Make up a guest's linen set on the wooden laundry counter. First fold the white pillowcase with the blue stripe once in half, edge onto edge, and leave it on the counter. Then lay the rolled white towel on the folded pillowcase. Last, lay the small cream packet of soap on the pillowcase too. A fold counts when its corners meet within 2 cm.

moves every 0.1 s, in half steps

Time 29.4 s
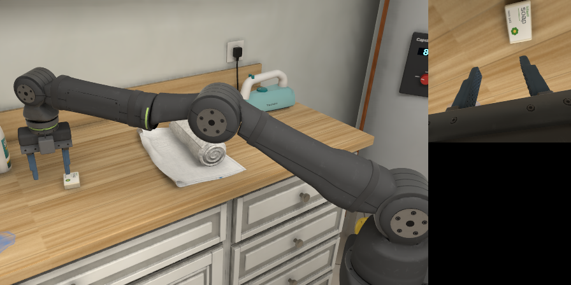C528 R403634460495600506592502540062

hold
R510518523493508498500
R520536545491516495496
R528548567491514492500
R526544566495506494500
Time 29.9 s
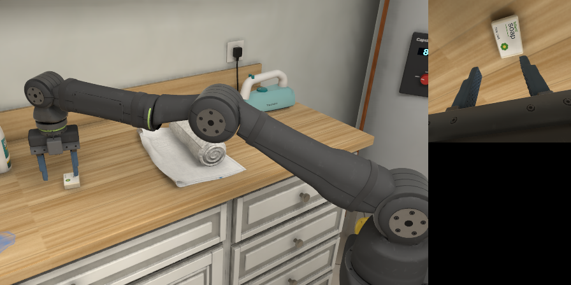C528 R406640468499600501594501533062

R517548548
R505546516
R500532500
R499510498500500500500
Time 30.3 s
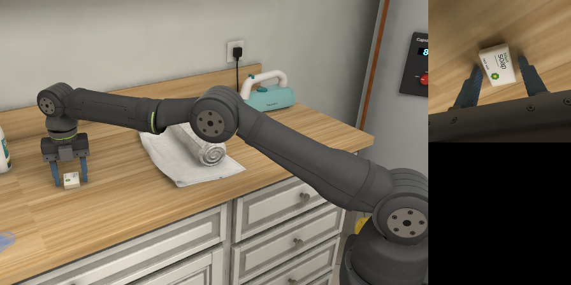C528 R409648474500600500595500532058

hold
R500500500
R500500500500500500496
hold
hold
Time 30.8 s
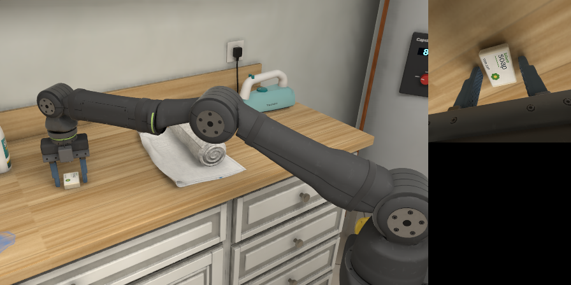C528 R408649474500600500595500532054

hold
R500500500500500500496
hold
R500500500500500500496
